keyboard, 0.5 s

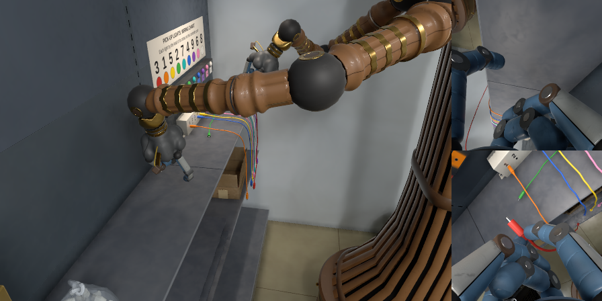R 57 444 1318, -60 80 8, 79 60 -14, 0, tips 0 27 137, 9 -1 177, 0 -24 92, -12 0 179. L -186 538 886, 10 92 38, -70 34 -63, 0, tips 0 -29 136, 54 0 178, 0 23 86, -54 0 179. Base. Camera 1641, -2 48 88, 100 5 0

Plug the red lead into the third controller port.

R> a41 f71 w60 k1 e3 l7
